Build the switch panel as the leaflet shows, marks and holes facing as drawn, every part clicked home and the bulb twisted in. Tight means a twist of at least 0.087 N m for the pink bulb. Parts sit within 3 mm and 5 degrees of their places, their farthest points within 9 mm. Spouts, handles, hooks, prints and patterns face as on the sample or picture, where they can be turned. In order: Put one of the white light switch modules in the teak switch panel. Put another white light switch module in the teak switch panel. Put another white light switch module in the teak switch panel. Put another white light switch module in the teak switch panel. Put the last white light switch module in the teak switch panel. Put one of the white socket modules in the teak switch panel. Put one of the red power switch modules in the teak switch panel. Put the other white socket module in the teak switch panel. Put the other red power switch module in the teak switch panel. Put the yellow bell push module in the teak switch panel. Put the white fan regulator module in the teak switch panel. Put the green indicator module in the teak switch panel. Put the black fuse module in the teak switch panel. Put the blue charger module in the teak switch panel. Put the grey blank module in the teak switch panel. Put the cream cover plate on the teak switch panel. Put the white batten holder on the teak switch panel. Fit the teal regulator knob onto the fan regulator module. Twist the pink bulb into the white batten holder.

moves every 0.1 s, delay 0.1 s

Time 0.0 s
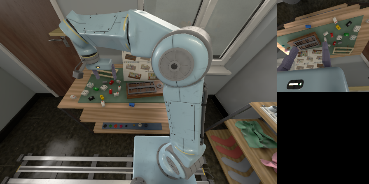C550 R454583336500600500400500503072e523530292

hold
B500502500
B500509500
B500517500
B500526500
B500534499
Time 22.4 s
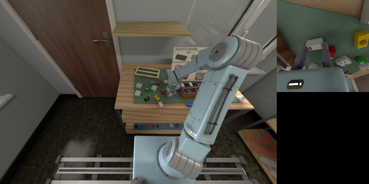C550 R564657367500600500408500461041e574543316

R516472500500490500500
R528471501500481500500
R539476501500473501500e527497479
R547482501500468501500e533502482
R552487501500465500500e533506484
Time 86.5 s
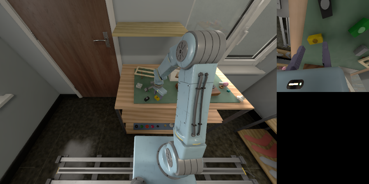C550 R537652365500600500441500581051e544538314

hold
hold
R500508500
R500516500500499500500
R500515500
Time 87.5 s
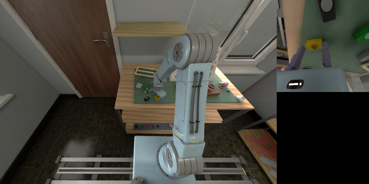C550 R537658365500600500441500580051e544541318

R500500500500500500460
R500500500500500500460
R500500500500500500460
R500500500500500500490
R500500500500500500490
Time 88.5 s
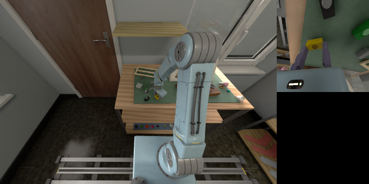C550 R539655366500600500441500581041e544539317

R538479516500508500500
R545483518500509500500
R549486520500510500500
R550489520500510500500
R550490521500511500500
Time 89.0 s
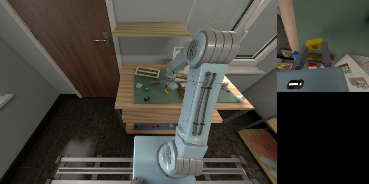C550 R561645375500600500455500589041e553538315

R550490520500511500500
R549490520500510500500
R551490520500510500500
R550492520500510500500
R549494520501511500500
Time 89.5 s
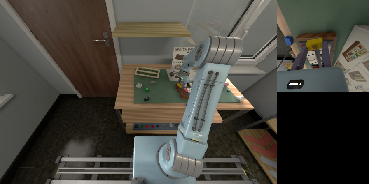C550 R589639385500600499474501597041e564544320

R545499518501510500500
R538503515500508499500e521518512
R525506510500505499500e516514509
R511508505e507508506
R503506502
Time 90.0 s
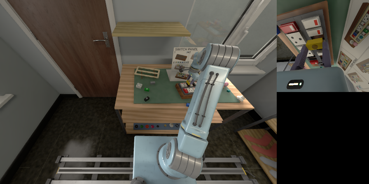C550 R608640393500600500488500599041e575553327

hold
R500500500500501500500
R500500500
hold
hold
hold
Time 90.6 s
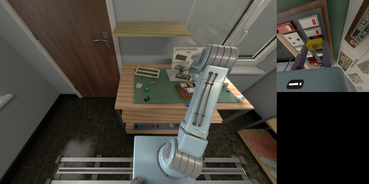C550 R609642393500600500489500599041e576554328

R499504500
R499508500
R499512500
R500513500
R500514500
R500513500
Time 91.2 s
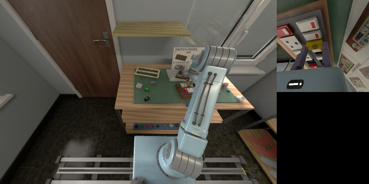C550 R609646393500600500488500599041e576556330

R500513500
R500515501
R500519501
R500523501
hold
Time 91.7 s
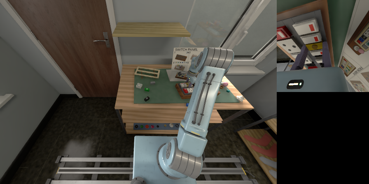C550 R609649394500600499488501599041e577557332

hold
hold
R500512501
R500503501501500501510
R500500501501500500506
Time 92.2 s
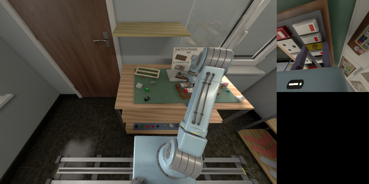C550 R609649394501600499488501599041e576557332

hold
hold
hold
R500500501
R500499502
R500492501
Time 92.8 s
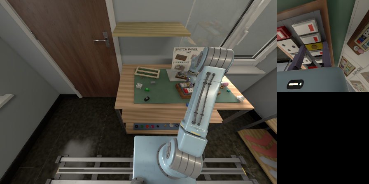C550 R609649394501600500488501599047e576557331

R499485500
R496483500
R491486501500501500500
R479490502500503500500
R465496502500505500504
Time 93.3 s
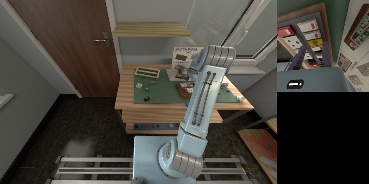C550 R607642394501600500489500599047e574554329

R454500503500507500500
R449502503500508500500
R446504503500508501500
R447504503500507500500
R448505503500508500500
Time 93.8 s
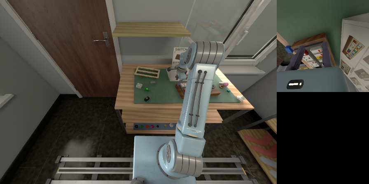C550 R583642396500600500502500600051e560550329

R447506504500508500500
R447506503500508501500
R447506503500507500500e475502501
R447505504500508500500
R448505504500508500500
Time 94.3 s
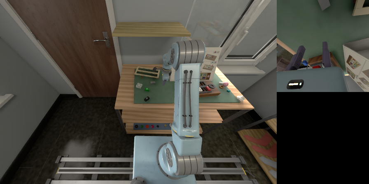C550 R554645398500600500516500599051e545550329

R447505503500508500500
R446506503500508501500
R448506503500507501500
R449507504500507500500
R454508503500507500500
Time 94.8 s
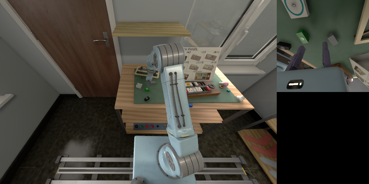C550 R525648400500600500531500595051e528553331

R461509502500506500500
R474508502500504500500
R487507501
R496504500
R498502500
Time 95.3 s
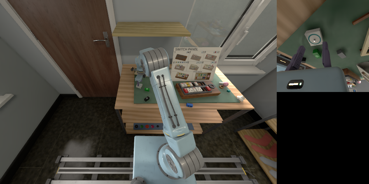C550 R507652401500600500540500592051e518559332

hold
R500500500
hold
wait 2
R500509500
R500516500
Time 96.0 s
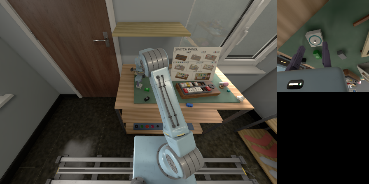C550 R507652401500600500540500592051e518559332

R500515499
R500508499
R499504500
hold
R500500500
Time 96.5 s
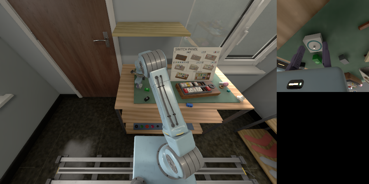C550 R507658401500600500540500592051e517562334

R501500500500501500460
R500500500500501500460
R500500500500500500460
R500500500500499500460
R500500500500500500490
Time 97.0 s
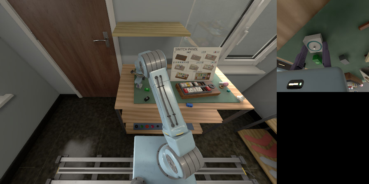C550 R507658401500600500540500592042e517562334

R500500500500500500490
R500499500500500500490
R500494500
R502488500
R510479500500499500500
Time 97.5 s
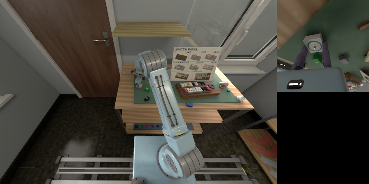C550 R507657401500600500540500592041e517560333

R521473500500497500500
R535474499500496500500
R545481498500495500500
R551487498500494500500
R551491499500494500500
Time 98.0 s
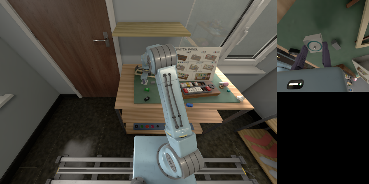C550 R524645400500600500533500594041e529552329

R552494499500494500500
R553495499500494500500e532495500
R553496499500494500500e533496501
R553496499500494500500
R553496498500494500500
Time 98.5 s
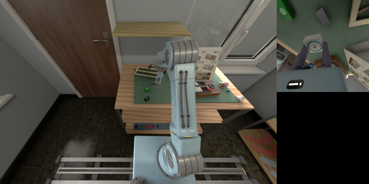C550 R549642400500600500523500597041e542550329

R552496498500494500500
R553496499500494500500
R553496499500494500500
R554496499500494499500
R554496498500494499500
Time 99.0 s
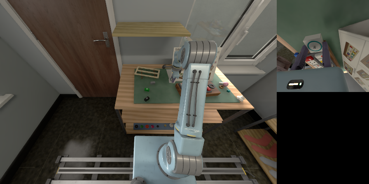C550 R578640399499600500512500599041e558550329

R553496499500494500500
R552496499500494500500
R552497499500494500500
R552497499500494500500
R554499499500494500500
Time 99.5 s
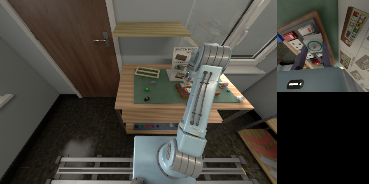C550 R607638398500600500500500600041e573555330

R552500499500494500500
R547503498501495499500
R539507499501496499500
R524509499500497500500
R511510500
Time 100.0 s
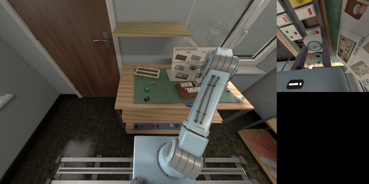C550 R633639397500600500490500599041e589565332

R504506500
hold
hold
hold
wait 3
R500504500500499500500
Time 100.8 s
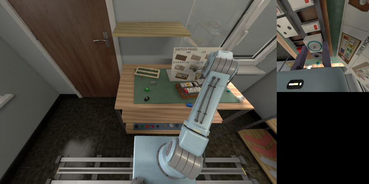C550 R636642397500600500489500599041e591568333

R500508500
R500512500
R499513500
R500514500
R500514500
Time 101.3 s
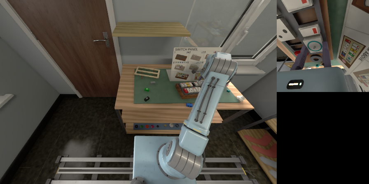C550 R636647397500600500488500599041e592569334

R500516501
R500517501
R500519501
R500522501
R500523501
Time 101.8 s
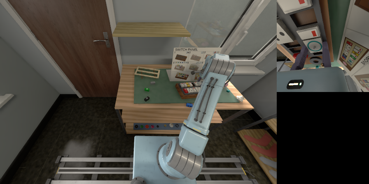C550 R637649397500600499488501599041e592571335

hold
hold
R500512501
R500503501501500501510
R500500501501500501506
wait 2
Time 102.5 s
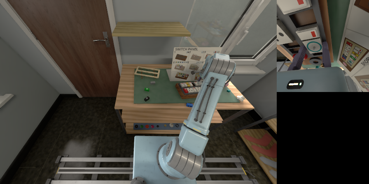C550 R636649397500600499488501599047e592571334

hold
R500500501
R500499502
R500492502
R499485501
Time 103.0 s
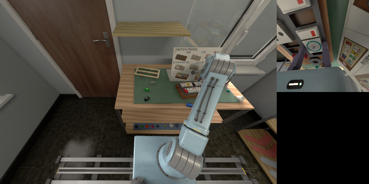C550 R636649397500600500488500599047e592571334

R496483500500499500500
R492486499500497500500
R480490498500494500500e491484492
R467493497500491500504
R456497496500488500500
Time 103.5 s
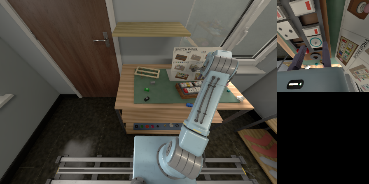C550 R632642397500600500483500599047e589566332

R451500495500486500500
R449501494500485500500
R447502494500485500500
R448503494500486500500
R448504494500485500500
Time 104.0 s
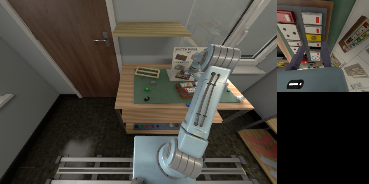C550 R606641394500600500459500591051e577553327

R447503495500485500500
R448503495499485500500
R448503494499485500500
R448503494500485500500
R447503494500485500500
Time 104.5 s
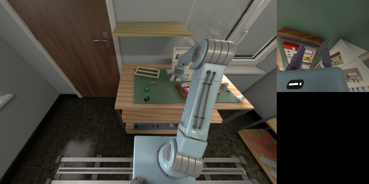C550 R577643392500600500435500576051e564547325

R448503495500485500500
R449503495500486500500
R448503494500486500500e483498499
R447503495500485500500
R449504495500485500500
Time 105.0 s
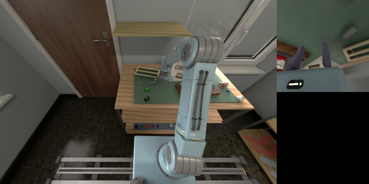C550 R549645389500600500417500555051e553544323

R448506495500485500500
R450507494500486501500
R456510495500488500500
R465512496500490500500
R479512498500494500500
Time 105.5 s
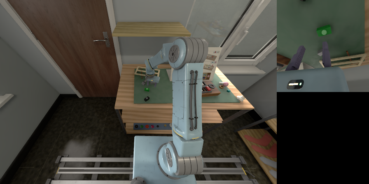C550 R522648386500600500405500531051e542546325

R491510499500497500500
R497507500
hold
hold
hold
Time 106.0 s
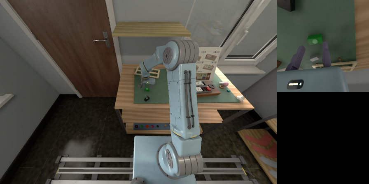C550 R516652385500600500403500525051e538548328

R500500500
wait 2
R501509500
R502516500500501501500
R501515500
R501509500500501500500
R500504500
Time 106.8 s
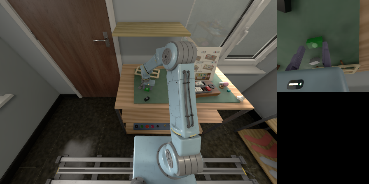C550 R516657385499600500403499526051e539551330

hold
hold
R500500500500500500460
R500500500500500500460
R500500500500500500460
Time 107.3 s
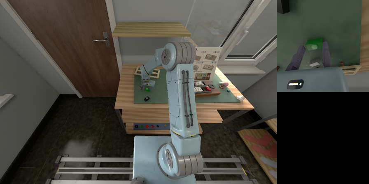C550 R516658385500600500404500527048e538551330

R500500500500500500490
R500500500500500500490
R500500500500500500490
hold
R501496500
R503490500500501500500
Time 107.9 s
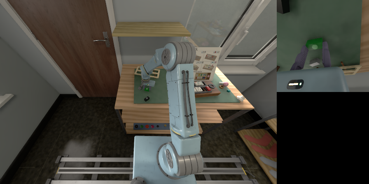C550 R516658385500600500404500527041e538551330

R512486501500504500500
R524486503500507500500
R537486504500511500500
R546486504500515500500
R551486505500517500500
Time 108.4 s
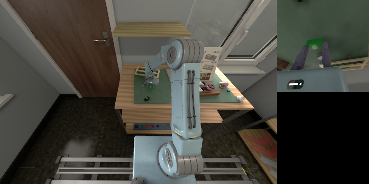C550 R526652386500600500407500536041e543547327

R552488505500517500500
R553489505500517500500
R552490505500516500500
R552489506500517500500
R551489505500517500500
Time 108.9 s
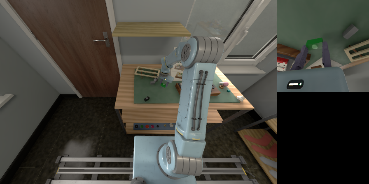C550 R557644389500600500425499566041e557545323

R552489505500517500500e522502499
R552489505500517500500e523504500
R552489505500516500500
R552490505500516499500
R553490505500517500500
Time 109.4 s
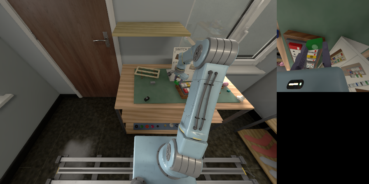C550 R586638392500600500450500587041e568547324

R551491505500517500500
R552494505500517500500
R550498506500516500500
R544507505500514500500
R533514503500511500500
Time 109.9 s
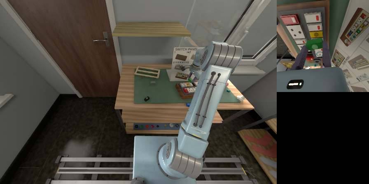C550 R612635394500600500477500597041e577553327

R519515502500507500500
R508513500
R501507500
R500503500
hold
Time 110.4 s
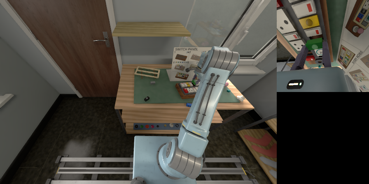C550 R621641395500600500488500599041e582559330

hold
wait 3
R500504500
R500508500500501500500
R500512500
R500513500
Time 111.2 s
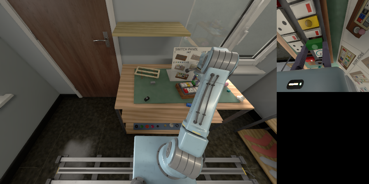C550 R621643395499600500488500599041e583560331

R500513500
R500513500
R500514500
R500515501
R500519501
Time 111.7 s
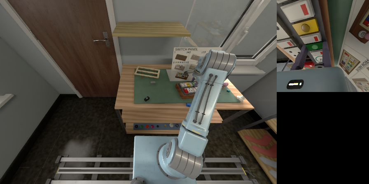C550 R621649395500600500489500599041e583562333

R500523501
hold
R500523501
hold
hold
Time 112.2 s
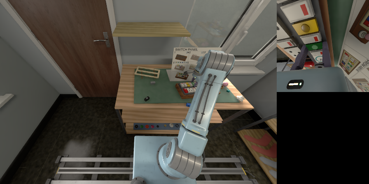C550 R621649396500600499489501599041e583563334

R500512501
R500503501501500501510
R500501501501500500506
hold
R500498500
hold
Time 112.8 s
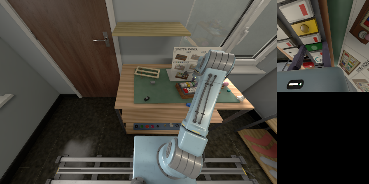C550 R621649395500600500489500599047e583562333

R500500501
R499499502
R499492502
R499485501
R497483499500501500500
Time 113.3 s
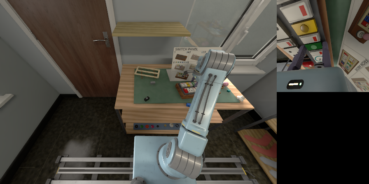C550 R621646396500600500489500599047e582561332

R492486497500502500500
R480491492500506500500
R468495488500509500504
R458499486500512500500e476478488
R453502483500514500500
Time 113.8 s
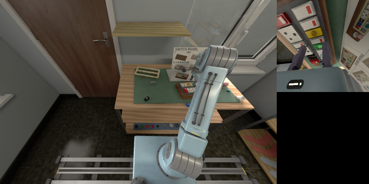C550 R612641393500600500497500600049e576554328

R450504482500515500500
R448504482499515500500
R449505482499515501500
R449505482500515501500
R449505481500515500500
